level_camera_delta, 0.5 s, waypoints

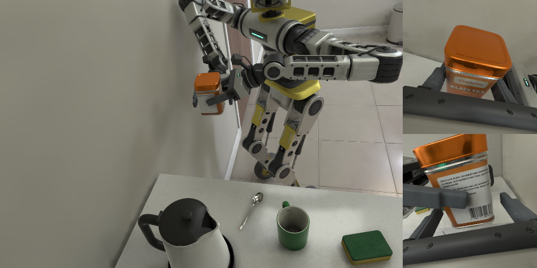R -71 550 791, -15 9 -98, -99 0 15, 110. L -65 512 779, -92 37 15, 16 0 99, 73. Camera 768, -13 65 75, 98 19 0

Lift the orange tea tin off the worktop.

R500500500 L499513510500500500490
